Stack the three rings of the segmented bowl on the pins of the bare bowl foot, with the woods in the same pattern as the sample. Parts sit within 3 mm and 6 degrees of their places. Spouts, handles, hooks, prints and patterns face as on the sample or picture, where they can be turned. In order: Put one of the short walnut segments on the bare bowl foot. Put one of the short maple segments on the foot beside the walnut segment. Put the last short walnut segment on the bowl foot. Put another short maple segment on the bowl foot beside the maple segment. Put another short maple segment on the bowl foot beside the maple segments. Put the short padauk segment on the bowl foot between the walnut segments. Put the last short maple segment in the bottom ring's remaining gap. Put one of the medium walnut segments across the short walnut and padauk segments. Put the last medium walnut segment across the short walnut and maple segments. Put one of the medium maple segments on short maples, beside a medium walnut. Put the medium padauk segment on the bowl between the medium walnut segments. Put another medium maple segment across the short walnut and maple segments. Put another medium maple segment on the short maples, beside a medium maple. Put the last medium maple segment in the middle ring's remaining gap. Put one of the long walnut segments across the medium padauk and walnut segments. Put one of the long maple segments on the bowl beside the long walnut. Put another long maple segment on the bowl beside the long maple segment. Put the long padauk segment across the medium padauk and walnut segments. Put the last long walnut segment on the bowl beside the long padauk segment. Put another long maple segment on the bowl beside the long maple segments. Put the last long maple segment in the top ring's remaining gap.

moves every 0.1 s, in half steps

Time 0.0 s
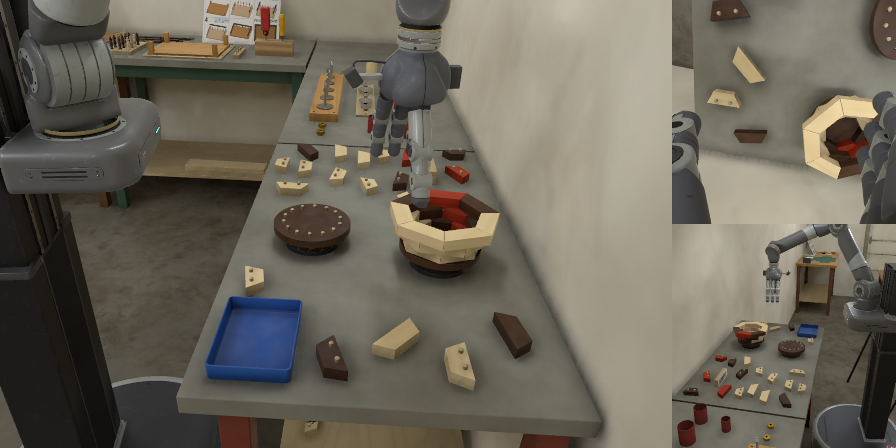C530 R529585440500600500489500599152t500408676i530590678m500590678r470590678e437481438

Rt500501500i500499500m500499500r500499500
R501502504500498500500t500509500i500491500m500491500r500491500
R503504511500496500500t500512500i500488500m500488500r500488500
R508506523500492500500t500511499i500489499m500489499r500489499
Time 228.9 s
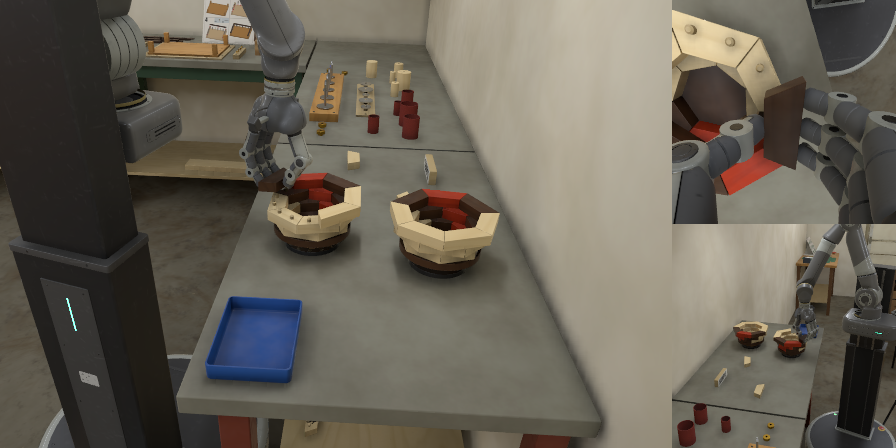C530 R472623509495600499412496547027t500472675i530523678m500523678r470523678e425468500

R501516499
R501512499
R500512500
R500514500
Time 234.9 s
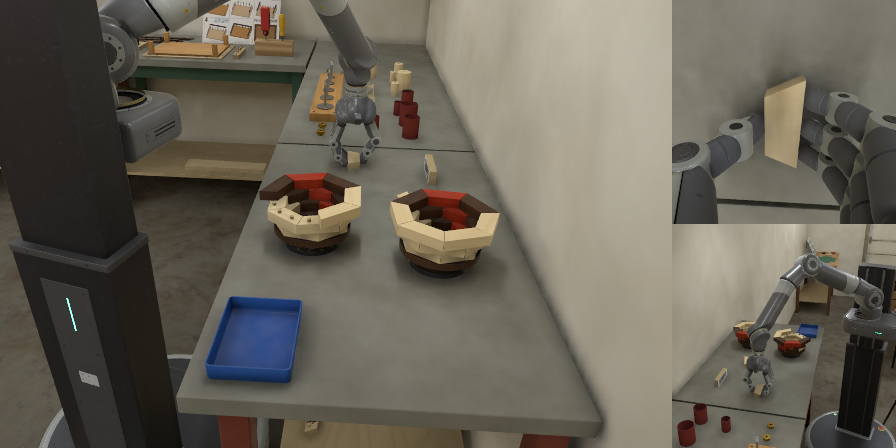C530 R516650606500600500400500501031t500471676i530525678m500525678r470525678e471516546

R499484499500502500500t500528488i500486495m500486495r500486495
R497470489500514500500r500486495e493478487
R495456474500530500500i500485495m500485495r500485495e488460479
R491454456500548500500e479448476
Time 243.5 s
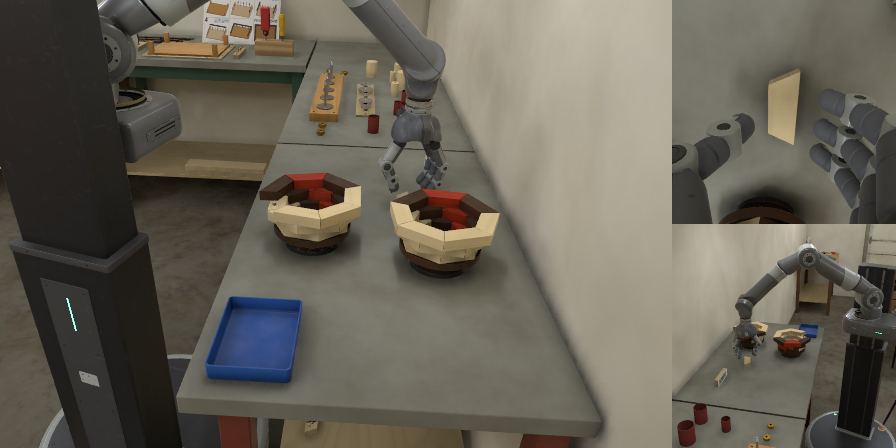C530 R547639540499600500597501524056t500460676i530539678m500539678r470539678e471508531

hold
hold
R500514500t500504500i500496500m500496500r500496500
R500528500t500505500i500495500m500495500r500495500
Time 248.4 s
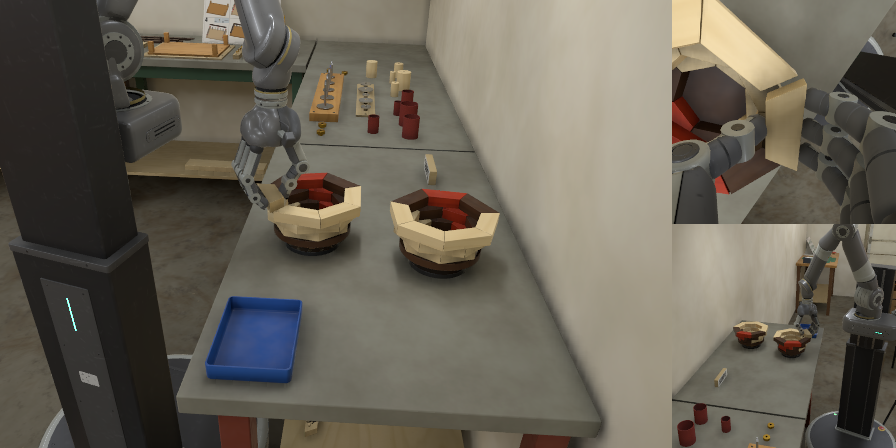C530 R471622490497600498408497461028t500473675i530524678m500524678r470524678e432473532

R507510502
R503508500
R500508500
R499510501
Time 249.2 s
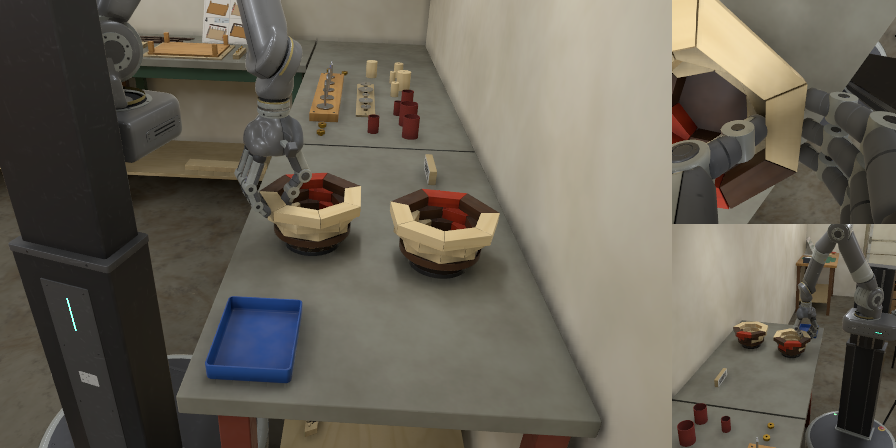C530 R472627490498600498408497461027t500474675i530525678m500524678r470524678e436475532

R500514503
R500512503
R500506503
R499502501
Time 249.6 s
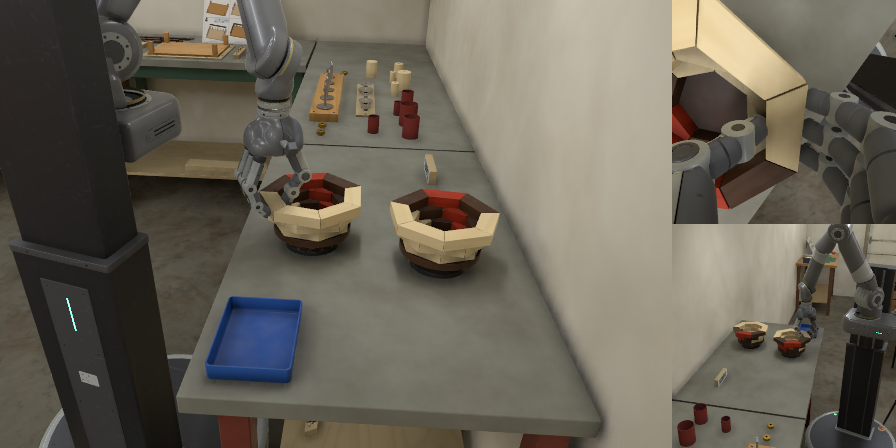C530 R472627490498600498408497461027t500474675i530525678m500525678r470525677e436475532

R499502501
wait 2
R499500501t500513496i500493498m500492498r500493498
Rt500499500i500499500m500499500r500499500
R499498501t500499500i500501500m500501500r500501500
R499496501t500498500i500503500m500503500r500503500
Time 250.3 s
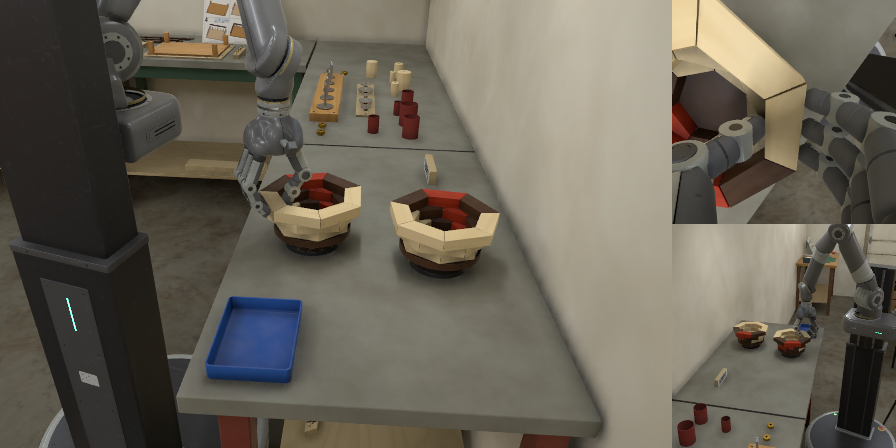C530 R472626490497600498408497461032t500471675i530526678m500526678r470526678e436475532

R499488501t500498500i500504500m500504500r500504500
R500476500t500492500i500509500m500509500r500509500
R500454497t500487500i500510500m500511500r500511500
R500434492t500490500
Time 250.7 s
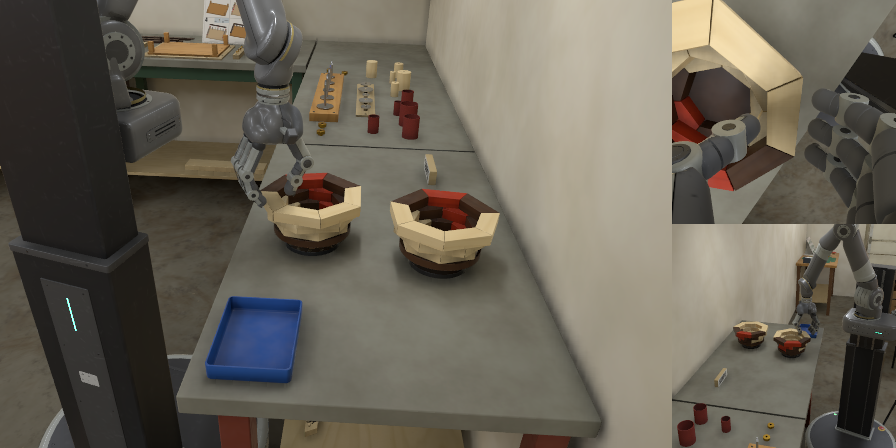C530 R472618490498600498408497461049t500463675i530535678m500535678r470535678e430472532

R498426474i500505500
R497426453501500499500e434470458
R499432435t500500501e447474448
R496440424501500499500e464484454
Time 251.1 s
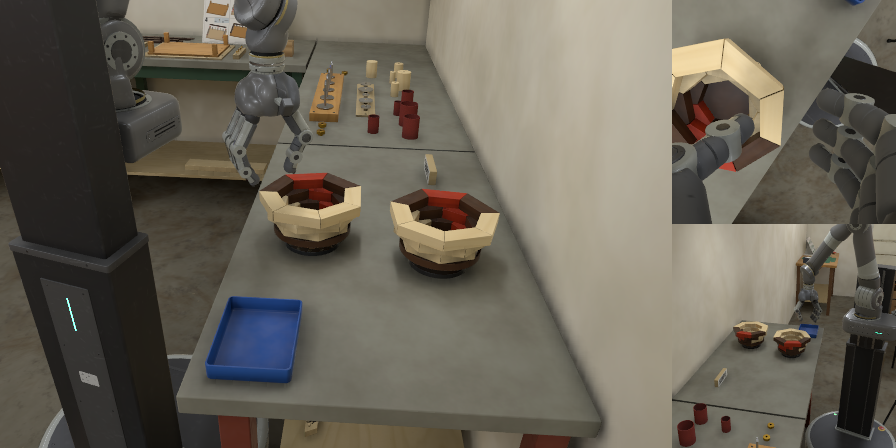C530 R471603479499600499408499461056t500459676i530538678m500538678r470538678e416466524

R496448424e475488463
R497454433500500500500e482492470
R497468453e491496481
R499482473500500500500e496498493
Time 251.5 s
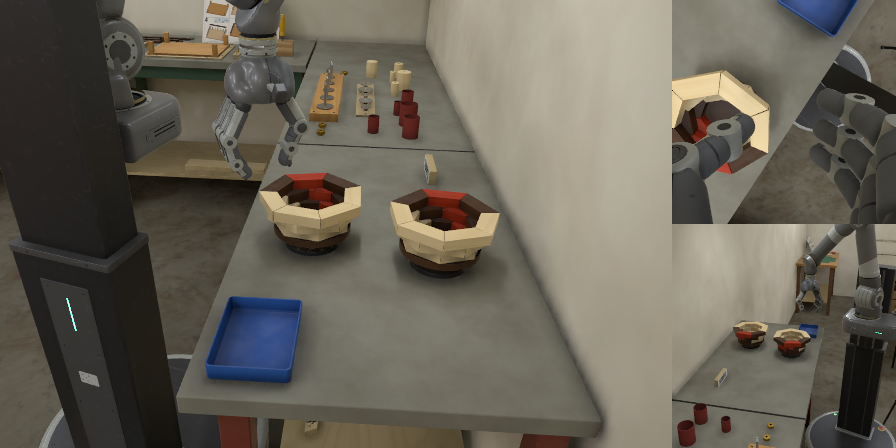C530 R470594466500600500408500461055t500460676i530538678m500538678r470538678e411464516

R500492489
R500498497
hold
hold
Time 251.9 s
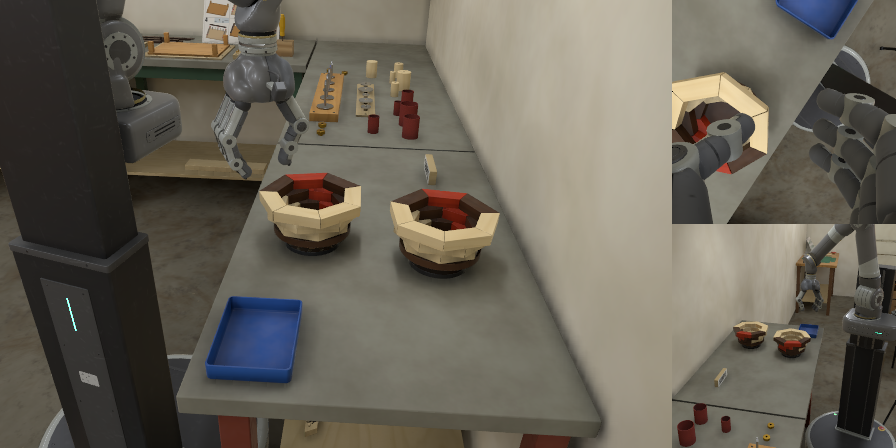C530 R470594465500600500408500461055t500460676i530538678m500538678r470538678e411464516

hold
hold
hold
hold
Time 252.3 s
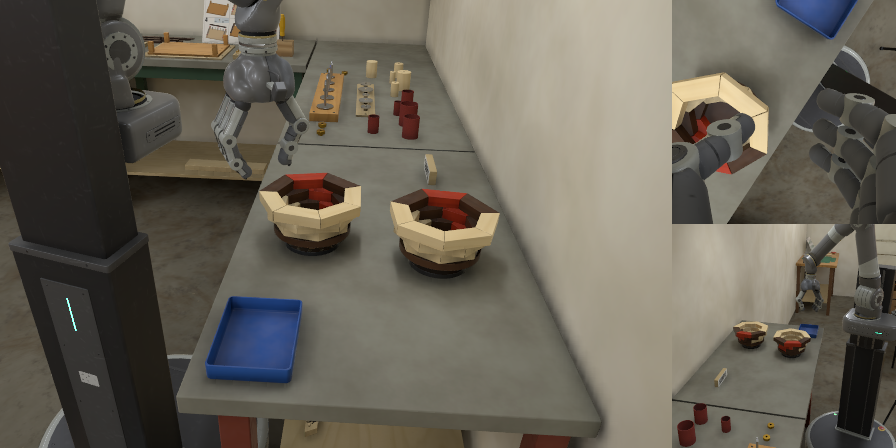C530 R470594465500600500408500461055t500460676i530538678m500538678r470538678e411464516

done
